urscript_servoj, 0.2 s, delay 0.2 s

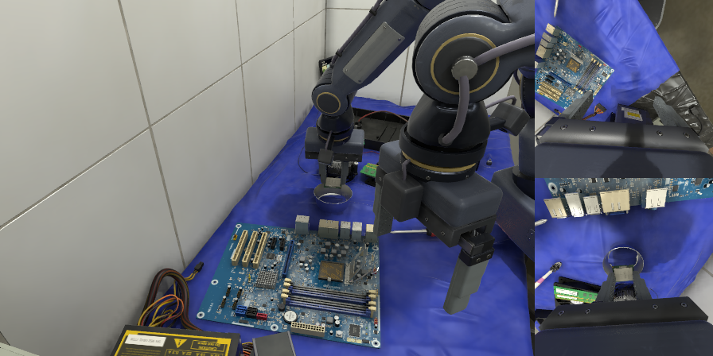R joints -20 50 -64 111 23 34 76, 360 -416 72, -13 -20 -97, 84 -55 0, 31. L joints -36 45 -4 79 -15 68 40, 476 -35 231, 0 0 -100, 0 100 0, 110. Torso joints 488. Camera 716 195 546, -26 -79 -56, -93 35 -5
servoj([-0.3415, 0.8723, -1.1256, 1.9355, 0.4089, 0.5860, 1.3295]) # right
rq_move(183) # right
servoj([-0.6268, 0.7818, -0.0641, 1.3831, -0.2672, 1.1861, 0.7038]) # left
rq_move(0) # left
set_torso([0.488])

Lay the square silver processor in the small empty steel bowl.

servoj([-0.2770, 0.9209, -1.0522, 1.9337, 0.4498, 0.5100, 1.3194]) # right
rq_move(195) # right
